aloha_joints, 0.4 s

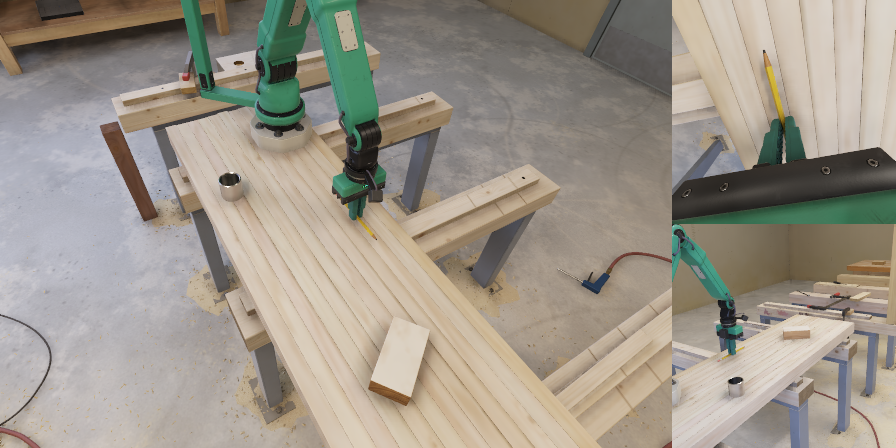R joints -47 26 120 33 0, 266 282 651, 0 0 -100, 73 -69 0, 6. Camera 907 377 1333, -65 -14 -75, -26 97 4
[-0.814, 0.457, 2.102, 0.582, 0.001, 0.06]

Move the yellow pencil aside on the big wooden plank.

[-0.814, 0.487, 2.103, 0.551, 0.001, 0.24]
